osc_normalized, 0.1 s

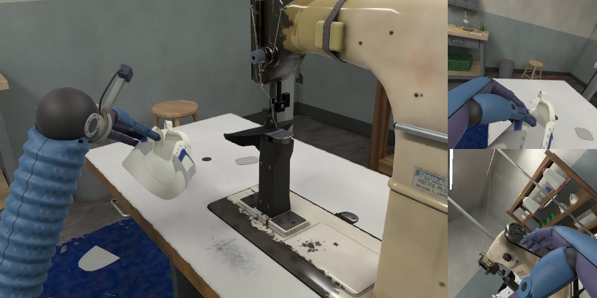R 541 -55 1071, -6 99 12, 100 6 6, 116, tips 15 -27 139, 23 111 142, 6 111 142, -11 111 137. L 567 681 889, 82 6 -57, 7 -100 1, 0, tips 17 -40 144, 15 -57 143, 4 -51 142, -11 -48 136. Camera 271 -14 1176, 51 76 -40, 82 -57 -4

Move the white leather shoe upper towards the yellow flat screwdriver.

[0.000, 0.000, 0.000, 0.000, 0.000, 0.000, -1.00, 0.000, 0.000, 0.000, 0.000, 0.000, 0.000, 0.000, 0.000, 0.000, 0.000, 0.000, 0.000, 0.000, 0.000, 0.000, 0.000, 0.000, 0.000, 1.00, 0.000, 0.000, 0.000, 0.000, 0.000, 0.000, 0.000, 0.000, 0.000, 0.000, 0.000, 0.000]
